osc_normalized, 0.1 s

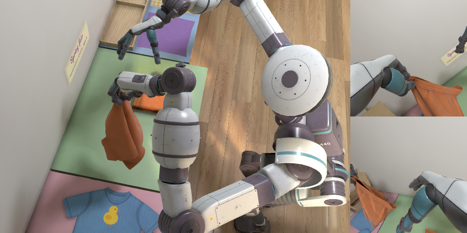R 738 -80 1200, -5 67 -74, 100 7 0, 119, tips 21 -13 152, 30 128 154, 6 130 154. L 733 175 1282, 34 11 -93, -94 9 -33, 0, tips 35 -55 150, 30 -73 156, 7 -61 150. Base. Camera 481 874 2389, 5 -52 -85, -98 -19 6

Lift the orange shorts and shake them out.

[0.000, 0.000, 0.000, 0.000, 0.000, 0.000, -1.00, 0.000, 0.000, 0.000, 0.000, 0.000, 0.000, 0.000, 0.000, 0.000, 0.000, 0.000, 0.000, 0.000, 0.000, 0.000, 1.00, 0.000, 0.000, 0.000, 0.000, 0.000, 0.000, 0.000, 0.000, 0.000, 0.000, 0.000, 0.000]
